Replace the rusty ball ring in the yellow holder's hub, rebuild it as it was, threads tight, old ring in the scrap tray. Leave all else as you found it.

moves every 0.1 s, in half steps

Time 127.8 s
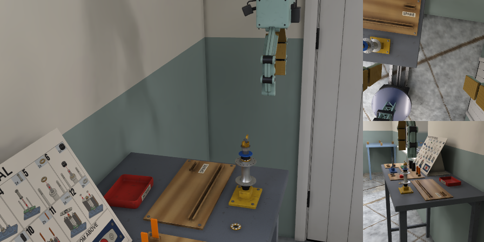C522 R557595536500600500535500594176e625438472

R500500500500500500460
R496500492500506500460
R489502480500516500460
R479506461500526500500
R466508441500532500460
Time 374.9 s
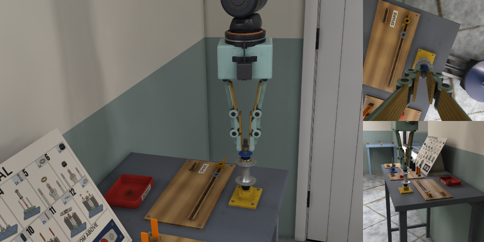C522 R531614491500600500597500475016e603444454

R500500500500584500500
R500500500500582500500
R500500500500584500500
R500500500500584500500
R500500500500584500500
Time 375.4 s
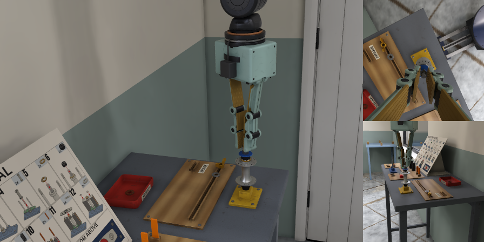C522 R531614491500600500552500415016e603444454

R500500500500584500500
R500500500500584500500
R500500500500584500500
R500500500500584500500
R500500500500568500500
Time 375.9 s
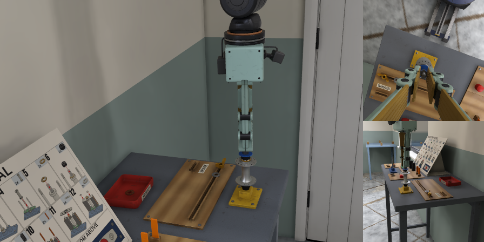C522 R531614491500600500479500402016e603444454

R500500500500536500500
hold
hold
R500500500500500500511
hold
hold
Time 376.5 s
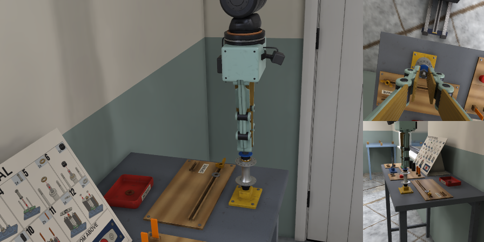C522 R531614491500600500470500405024e603444454

hold
R500500500500496500500
R500500500500468500500
R500500500500436500500
R500500500500420500500
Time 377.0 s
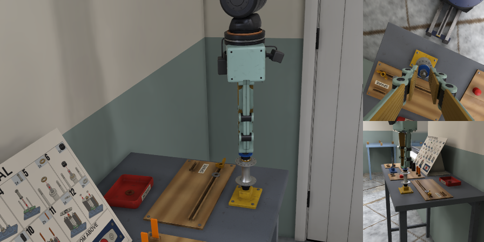C522 R531614491500600500500500400027e603444454

R500500500500416500500
R500500500500416500500
R500500500500416500500
R500500500500416500500
R500500500500416500500
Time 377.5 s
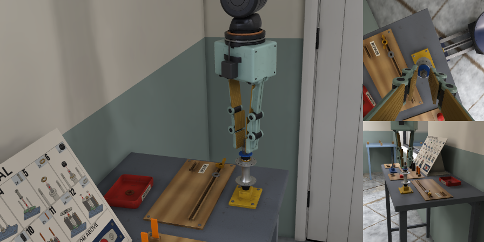C522 R531614491500600500570500429027e603444453

R500500500498416500500
R500500500498416500500
R500500500500416500500
R500500500500418500500
R500500500500416500500
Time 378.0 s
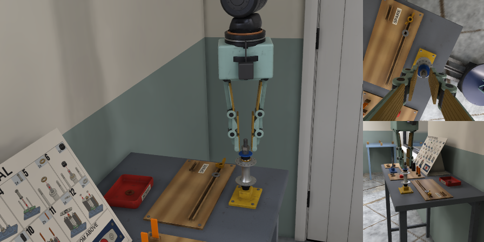C522 R531614491500600500600500497027e603444454

R500500500500416500500
R500500498500416500500
R500500500500416500500
R500500502500416500500
R500500500500416500500
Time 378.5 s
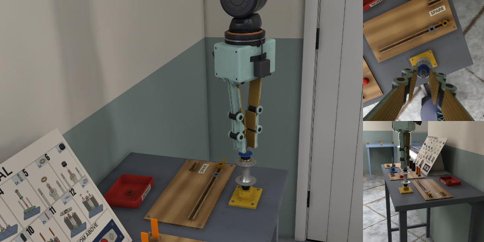C522 R531614491500600500573500568027e603444454

R500500500500416500500
R500500500500416500500
R500500500500416500500
R500500500500416500500
R500500500500416500500
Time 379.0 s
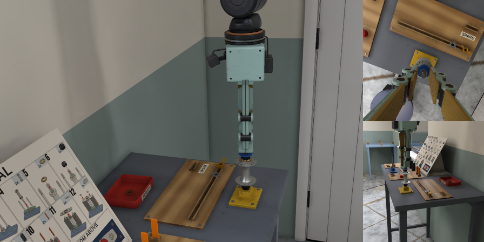C522 R531614491500600500504500600027e603444454

R500500500500416500500
R500500500500418500500
R500500500500418500500
R500500500500416500500
R500500500500416500500
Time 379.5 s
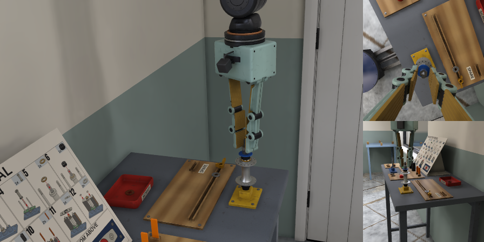C522 R531614491500600500433500575027e603444454

R500500500500416500500
R500500500500416500500
R500500500500416500500
R500500500500416500500
R500500500500416500500
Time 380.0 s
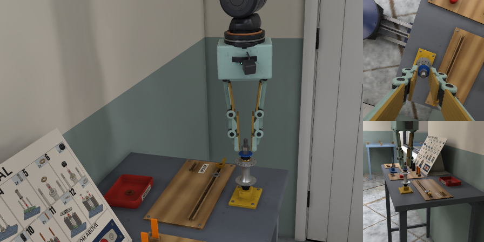C522 R531614491500600500400500506027e603444454

R500500500500424500500
R500500500500454500500
hold
hold
R500500500500502500481
hold
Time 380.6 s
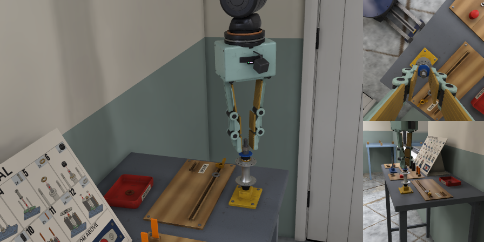C522 R531614491500600500402500478027e603444454

hold
hold
hold
hold
R500500500500508502500
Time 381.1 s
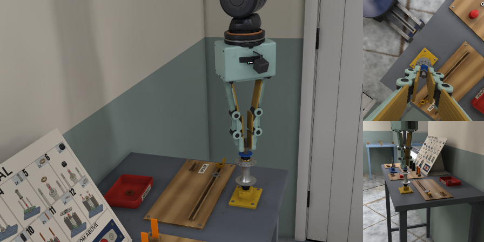C522 R531614491500600500402501479016e603444454

R500500500500536502500
R500500500500568500500
R500500500500582498500
R500500500500584500500
R500500500500584500500
